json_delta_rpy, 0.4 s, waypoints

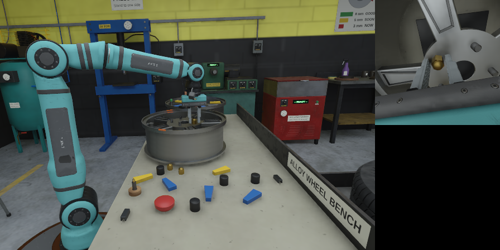R 504 -315 158, 0 0 -100, -60 80 0, 31. Base. Camera -382 -809 435, 82 49 -28, 51 -86 -3

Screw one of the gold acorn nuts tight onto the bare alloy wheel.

{"arm": {"position": {"x": 0.1, "y": 0.6, "z": -0.3}, "rotation": {"roll": -0.2, "pitch": 0.2, "yaw": 0.7}, "grip": 0.00}}
